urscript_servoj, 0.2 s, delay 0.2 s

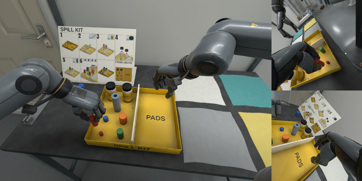R joints 94 106 -84 134 -93 53 -143, 438 -184 176, 0 0 -100, 96 29 0, 37, tips 17 20 124, 26 74 125, 6 73 124, -15 73 121. L joints 39 64 -31 132 102 -76 -33, 413 88 112, 0 1 -100, 18 98 1, 16, tips 17 -29 124, 25 -61 125, 6 -62 125, -13 -55 121. Torso joints 613. Base. Head -11 46. Camera 129 -16 519, 68 -14 -72, -20 -98 0
servoj([1.6329, 1.8498, -1.4741, 2.3346, -1.6232, 0.9194, -2.4957]) # right
rq_move(158) # right
set_thumb([0.017, 0.020, 0.124]) # right
set_index([0.026, 0.074, 0.125]) # right
set_middle([0.006, 0.073, 0.124]) # right
set_ring([-0.015, 0.073, 0.121]) # right
servoj([0.6809, 1.1175, -0.5393, 2.3041, 1.7861, -1.3322, -0.5828]) # left
rq_move(214) # left
set_thumb([0.017, -0.029, 0.124]) # left
set_index([0.025, -0.061, 0.125]) # left
set_middle([0.006, -0.062, 0.125]) # left
set_ring([-0.013, -0.055, 0.121]) # left
set_torso([0.613])
set_base([0.000, 0.000, 0.0000])
set_head([-0.2007, 0.7981])

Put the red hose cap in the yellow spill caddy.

servoj([1.6329, 1.8508, -1.4742, 2.3354, -1.6233, 0.9188, -2.4958]) # right
servoj([0.6359, 1.0935, -0.5950, 2.3371, 1.7397, -1.3101, -0.6370]) # left
rq_move(255) # left
set_thumb([0.018, -0.040, 0.121]) # left
set_index([0.025, -0.056, 0.124]) # left
set_middle([0.006, -0.059, 0.124]) # left
set_ring([-0.014, -0.055, 0.121]) # left
set_base([0.000, 0.000, -0.0001])
